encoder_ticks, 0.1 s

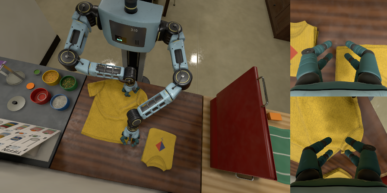R joints 78 8 -98 104 76 -82 -36, 329 67 907, 0 4 -100, -70 72 3, 32, tips 19 -24 131, 19 24 131, -19 24 131, -19 -24 131. L joints 85 25 -107 72 -114 54 -30, 648 133 900, 47 0 -88, 0 -100 0, 31, tips 19 24 131, 19 -23 131, -19 -24 131, -19 24 131. Torso joints 737. Base. Camera 711 149 1783, -39 2 -92, -19 98 10
2940,2133,937,3230,2913,1117,1636,32,19,-24,131,19,24,131,-19,24,131,-19,-24,131,3018,2333,834,2873,752,2661,1704,31,19,24,131,19,-23,131,-19,-24,131,-19,24,131,737,0,0,2048

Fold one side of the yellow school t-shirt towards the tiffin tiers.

2926,1996,943,3095,2915,1103,1751,32,19,-24,131,19,24,131,-19,24,131,-19,-24,131,3023,2332,830,2880,725,2655,1727,32,19,24,131,19,-24,131,-19,-24,131,-19,24,131,737,0,0,2048
